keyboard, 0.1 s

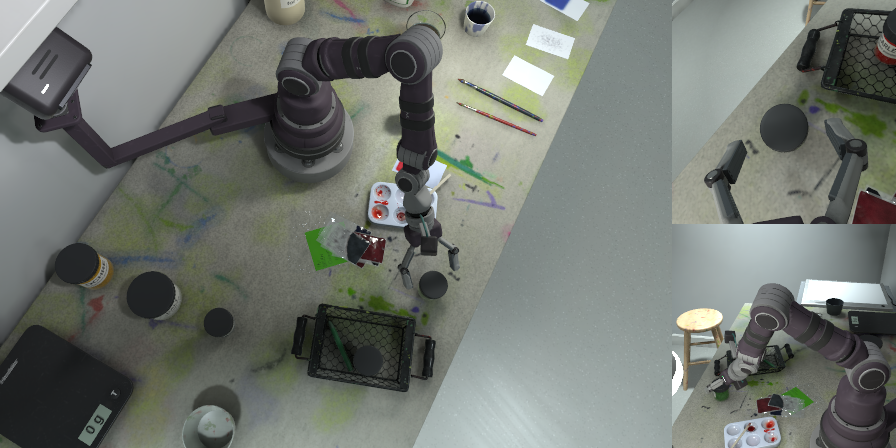R 169 852 177, 25 73 -63, -93 1 -37, 74. Camera 913, 1 95 30, 100 -1 0

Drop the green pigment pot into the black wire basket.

> d1 f4 s3
